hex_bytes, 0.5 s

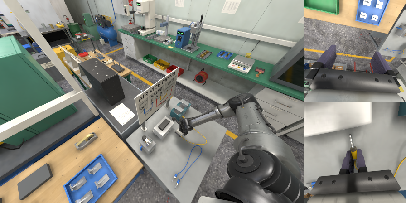R 219 813 345, -12 99 10, 68 0 73, 13. L -404 320 -150, 0 100 0, 69 0 73, 94. Base. Camera 1717, 0 77 64, 100 0 0

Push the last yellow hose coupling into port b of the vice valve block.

8F481C834800800800FEE800800800800800800000800800800
